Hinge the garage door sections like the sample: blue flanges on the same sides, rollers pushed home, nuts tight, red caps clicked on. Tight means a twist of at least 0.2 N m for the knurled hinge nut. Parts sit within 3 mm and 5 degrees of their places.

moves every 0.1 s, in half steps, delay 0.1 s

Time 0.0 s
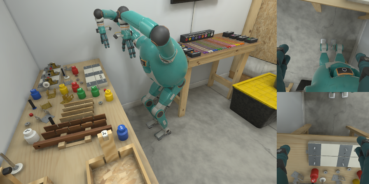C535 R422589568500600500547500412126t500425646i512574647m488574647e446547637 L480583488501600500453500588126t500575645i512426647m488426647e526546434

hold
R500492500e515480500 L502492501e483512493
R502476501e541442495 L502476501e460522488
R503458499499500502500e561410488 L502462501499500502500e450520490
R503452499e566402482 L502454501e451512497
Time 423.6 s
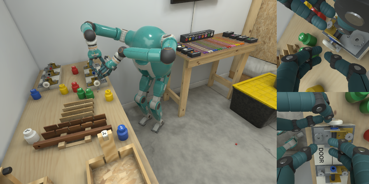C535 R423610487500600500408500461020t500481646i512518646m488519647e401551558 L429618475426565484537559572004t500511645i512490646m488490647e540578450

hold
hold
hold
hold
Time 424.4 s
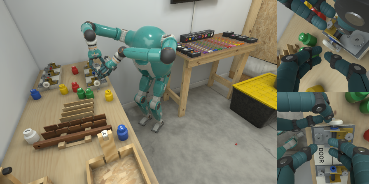C535 R423610487500600500408500461020t500481646i512518646m488519647e401551558 L429618475426565484537559572004t500511645i512490646m488490647e540578450

L567500489532472485500t500516500i500484500m500484500
L588500486541464480500t500523500i500477500m500477500
L592500486543460479500t500522500i500477500m500477500
L593500484541456478500t500515500
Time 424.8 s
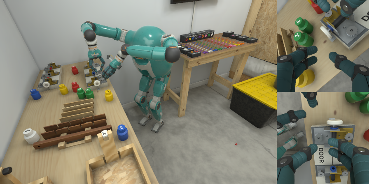C535 R423610487500600500408500461020t500481646i512518646m488519647e400551558 L447618472439578487522532592044t500532645i512471647m488470647e551575449

L593500484538452477500
L592502486536452476500e552474506
L592502486533452477500
L595500485530448475500
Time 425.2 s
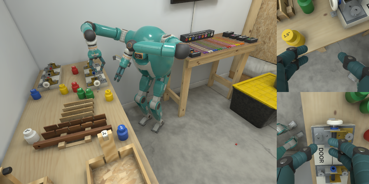C535 R423610487500600500408500461020t500481646i512518646m488519647e400551558 L464618469455589491494508600059t500539645i512462646m488462647e563570450

L595502485526446474500
L593502484524448473500
L593502484522446472500
L592502486518446473500
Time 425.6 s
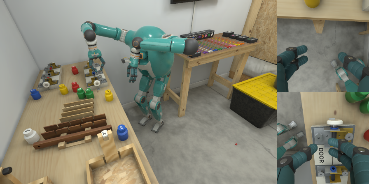C535 R423610487500600500408500461020t500481646i512518646m488519647e400551558 L488619465479598495451493587060t500539645i512462646m488462647e574567453

L590502485515446474500
L581502488511452474500e537482515
L565502490507460479500e525486512
L537500494503476486500
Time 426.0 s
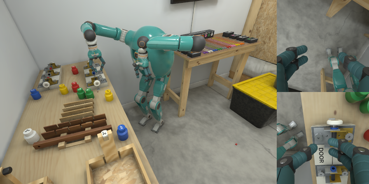C535 R423610487500600500408500461020t500481646i512518646m488519647e401551558 L506619463498600499423499564060t500539645i512462646m488462647e582564456

hold
hold
hold
L500500500
